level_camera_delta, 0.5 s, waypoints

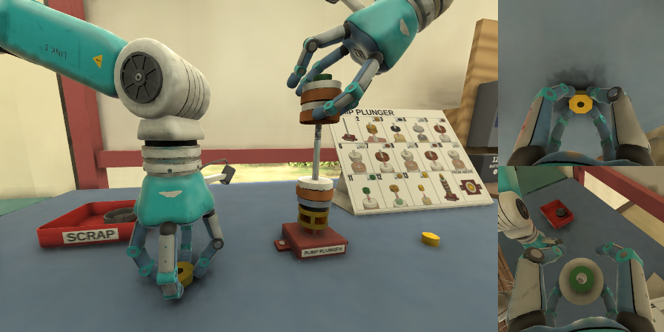R 93 -58 274, -67 65 37, 74 53 41, 67, tips 0 -37 123, 37 0 123, 0 43 123, -43 0 123. L -85 164 192, -1 100 0, 99 0 16, 33, tips 0 20 123, 20 0 123, 0 -26 123, -25 0 124. Base. Head 8 10. Camera 180, 0 17 99, 100 0 0

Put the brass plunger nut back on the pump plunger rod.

R500505500500500500485t500500500i500500500m500459484r540500485 L500500500500500500481t500486492i479500489m500523490r523500489
